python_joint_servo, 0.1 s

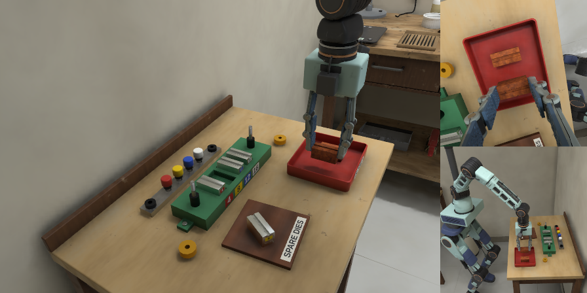R joints 35 44 26 95 -25 47 -108, 536 -154 71, 0 0 -100, -94 -33 0, 51. Torso joints 353. Base. Camera 200 350 465, 67 -48 -56, -62 -78 -7
arm.servo_j([0.618, 0.763, 0.454, 1.659, -0.434, 0.823, -1.881])
arm.gripper.move(0.051)
torso.move(0.353)
base.move(0.000, 0.000, 0.000)

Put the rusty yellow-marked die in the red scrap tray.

arm.servo_j([0.611, 0.787, 0.442, 1.663, -0.446, 0.794, -1.872])
arm.gripper.move(0.042)
